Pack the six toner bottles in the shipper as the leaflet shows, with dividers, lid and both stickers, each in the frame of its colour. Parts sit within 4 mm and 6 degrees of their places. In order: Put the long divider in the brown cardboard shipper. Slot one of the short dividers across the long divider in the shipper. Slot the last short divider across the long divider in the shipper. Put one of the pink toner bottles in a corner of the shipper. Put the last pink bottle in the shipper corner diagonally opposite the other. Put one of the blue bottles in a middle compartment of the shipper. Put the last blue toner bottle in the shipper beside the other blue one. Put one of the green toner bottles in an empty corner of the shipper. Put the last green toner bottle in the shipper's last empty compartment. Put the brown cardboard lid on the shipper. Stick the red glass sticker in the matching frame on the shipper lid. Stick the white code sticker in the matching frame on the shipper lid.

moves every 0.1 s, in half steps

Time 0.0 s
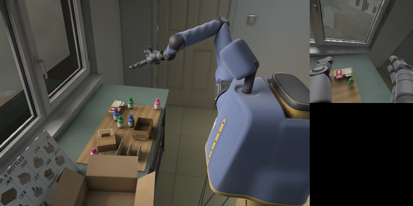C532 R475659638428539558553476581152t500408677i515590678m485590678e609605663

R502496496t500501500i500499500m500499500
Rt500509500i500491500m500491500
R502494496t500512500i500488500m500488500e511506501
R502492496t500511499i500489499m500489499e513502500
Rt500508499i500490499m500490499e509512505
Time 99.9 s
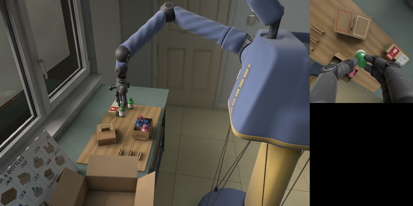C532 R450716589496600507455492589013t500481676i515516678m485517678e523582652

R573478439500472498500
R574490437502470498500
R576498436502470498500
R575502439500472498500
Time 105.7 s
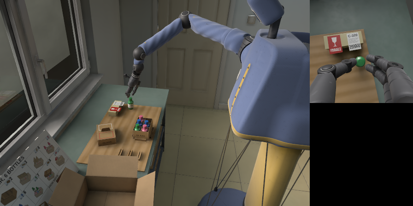C532 R454735658472594521540492591024t500476676i515522678m485522678e557603695

R502494498500500502500
hold
hold
hold
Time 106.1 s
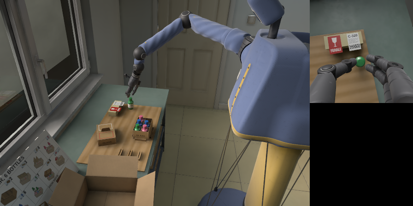C532 R454735658471594521540492591024t500476676i515522678m485522678e557603696

R503520495t500497500i500504500m500504500
R505542495
R505546495i500503500
R503536497m500501500
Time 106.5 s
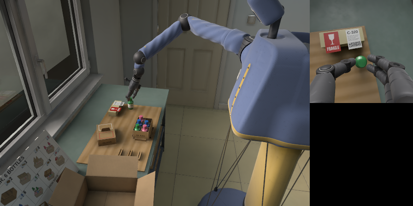C532 R454743658472594521540492591031t500473676i515526678m485526678e556607695

R502518498
hold
hold
hold
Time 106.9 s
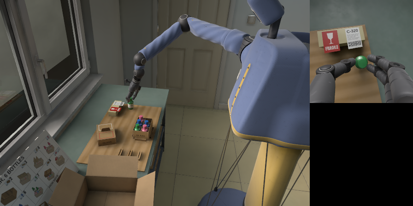C532 R454745658471594521540492591031t500473676i515526678m485526678e555609695

hold
Rt500504500i500495500m500495500
hold
Rt500504500i500495500
Rt500504500i500495500m500495500
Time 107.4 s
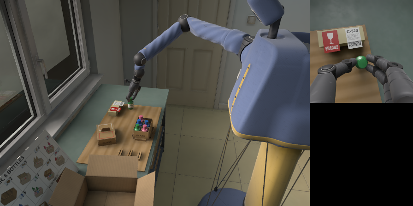C532 R454745658471594521540492591023t500477676i515521678m485522678e555609695

Rt500504500i500495500m500495500
Rt500504500i500495500
Rt500499500i500495500m500501500
Rt500499500i500495500
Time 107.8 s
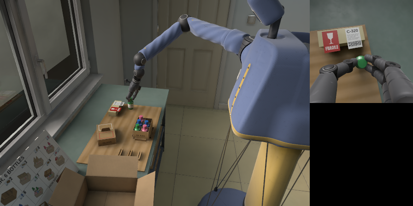C532 R455745658471594521540492591017t500479677i515517678m485520678e556609695

Rt500503499i500499499m500497499
Rt500507498i500497498m500494498
hold
Rt500507498i500496499
